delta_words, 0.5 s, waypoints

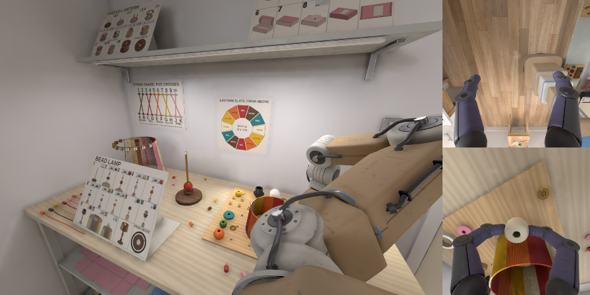R 302 468 461, 0 100 0, -79 0 -61, 32, tips 0 -24 129, 0 25 130. L -515 297 -283, 0 100 0, 36 0 93, 126, tips 0 75 146, 0 -74 147. Base. Head -69 19. Camera 551, 0 33 95, 100 0 0

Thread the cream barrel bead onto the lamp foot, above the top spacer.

R left 42 up 100 away 45 cw 2 close 15t500508497i500487495 L right 0 B500500500 E500501
